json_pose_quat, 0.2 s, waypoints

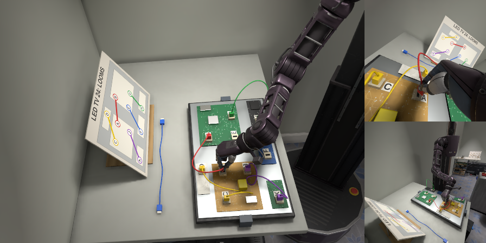R 515 -308 105, 20 -2 -98, 36 -93 9, 0, tips 13 34 105, 14 43 106, 6 38 53, -9 36 47, -18 35 43. Base. Camera 1019 -71 1040, -50 -38 -78, -55 83 -6
{"arm": {"position": [0.515, -0.308, 0.105], "rotation": [0.030, 0.977, 0.185, 0.096], "gripper": 0.000, "thumb": [0.013, 0.034, 0.105], "index": [0.014, 0.043, 0.106], "middle": [0.006, 0.038, 0.053], "ring": [-0.009, 0.036, 0.047], "little": [-0.018, 0.035, 0.043]}, "base": [0.000, 0.000, 0.000]}

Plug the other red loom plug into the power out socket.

{"arm": {"position": [0.514, -0.308, 0.105], "rotation": [0.070, 0.984, 0.122, 0.106], "thumb": [0.013, 0.045, 0.101], "index": [0.016, 0.031, 0.100], "little": [-0.018, 0.036, 0.042]}}
